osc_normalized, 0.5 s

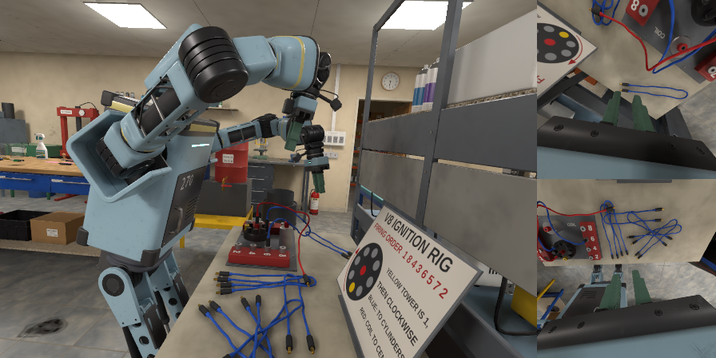R 420 -158 432, -21 -4 -98, 22 -98 -1, 21. L 543 117 267, 21 -9 -97, -35 92 -16, 21. Base. Camera 417 -860 455, -7 98 -16, 100 8 5

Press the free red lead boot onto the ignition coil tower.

[0.208, -0.378, 0.061, -0.019, 0.135, -0.113, 0.61, 0.047, -0.258, -0.191, 0.047, -0.140, -0.559, 0.61, 0.000, 0.000, 0.000]
